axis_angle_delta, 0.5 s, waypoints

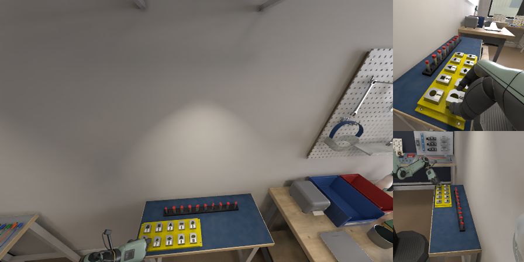R 438 258 40, 51 0 -86, 0 -100 0, 18, tips 20 31 148, 20 82 150, 8 54 76, -13 52 67. Base. Head -5 31. Camera 120 -5 921, 85 -7 -52, -8 -100 0

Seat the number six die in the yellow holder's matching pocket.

position: -0.1 0.1 -0.2; rotation: 0.38 0.79 -0.48 0.8; gripper: 0.2; thumb: 0.3 2.6 -0.8; index: 0.4 -2.6 -0.8; middle: 0.0 0.0 0.0; ring: 0.0 0.0 0.0
base: 0.0 0.0 0.0
